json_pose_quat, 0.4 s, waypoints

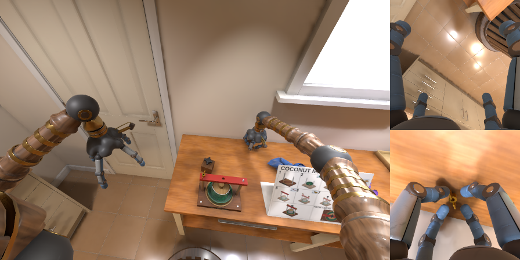R 858 -334 891, 8 -5 -100, 49 87 0, 37, tips 0 -28 179, 28 0 179, 0 29 179, -30 0 179. L 444 385 1194, 0 0 -100, 0 -100 0, 195, tips 0 110 179, 110 0 179, 0 -110 179, -110 0 179. Base. Camera 118 10 1750, 70 8 -71, 11 -99 0
{"right": {"position": [0.858, -0.334, 0.891], "rotation": [0.043, 0.255, 0.966, -0.012], "gripper": 0.037, "thumb": [0.000, -0.028, 0.179], "index": [0.028, 0.000, 0.179], "middle": [0.000, 0.029, 0.179], "ring": [-0.030, 0.000, 0.179]}, "left": {"position": [0.444, 0.385, 1.194], "rotation": [0.001, 1.000, 0.000, -0.001], "gripper": 0.195, "thumb": [0.000, 0.110, 0.179], "index": [0.110, 0.000, 0.179], "middle": [0.000, -0.110, 0.179], "ring": [-0.110, 0.000, 0.179]}, "base": [0.000, 0.000, 0.000]}

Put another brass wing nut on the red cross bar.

{"right": {"position": [0.860, -0.335, 0.879], "rotation": [0.046, 0.254, 0.966, -0.012], "gripper": 0.030, "thumb": [0.000, -0.027, 0.179], "index": [0.019, 0.000, 0.179], "middle": [0.000, 0.022, 0.179], "ring": [-0.023, 0.000, 0.179]}, "left": {"position": [0.444, 0.386, 1.194], "rotation": [0.000, 1.000, 0.000, -0.001]}}
